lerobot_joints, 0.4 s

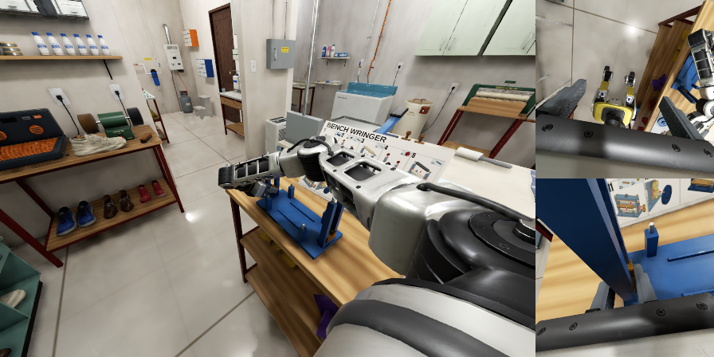R joints 81 34 -110 64 50 -99 131, 527 -429 61, -5 -82 -57, -100 6 0, 27. L joints 149 -5 -124 40 -25 115 -138, 403 16 531, 0 0 -100, 0 -100 0, 110. Torso joints 459. Base. Head -40 34. Camera 107 -57 490, 63 -53 -56, -64 -77 0
{"right_j1.pos": 80.5, "right_j2.pos": 33.9, "right_j3.pos": -109.6, "right_j4.pos": 63.6, "right_j5.pos": 50.0, "right_j6.pos": -99.4, "right_j7.pos": 130.5, "right_grip.pos": 25, "left_j1.pos": 149.4, "left_j2.pos": -5.2, "left_j3.pos": -124.0, "left_j4.pos": 40.3, "left_j5.pos": -24.8, "left_j6.pos": 115.2, "left_j7.pos": -138.0, "left_grip.pos": 100, "t1.pos": 458.7, "forward.pos": 0.0, "left.pos": 0.0, "turn_left.pos": 0.0, "pan.pos": -40.0, "tilt.pos": 34.4}

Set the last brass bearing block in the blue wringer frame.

{"right_j1.pos": 80.4, "right_j2.pos": 33.8, "right_j3.pos": -109.6, "right_j4.pos": 63.4, "right_j5.pos": 50.0, "right_j6.pos": -99.2, "right_j7.pos": 130.5, "right_grip.pos": 31, "left_j1.pos": 149.5, "left_j2.pos": -5.3, "left_j3.pos": -124.1, "left_j4.pos": 40.3, "left_j5.pos": -24.6, "left_j6.pos": 115.2, "left_j7.pos": -138.1, "left_grip.pos": 100, "t1.pos": 458.6, "forward.pos": -0.1, "left.pos": 0.0, "turn_left.pos": 0.0, "pan.pos": -39.9, "tilt.pos": 34.4}
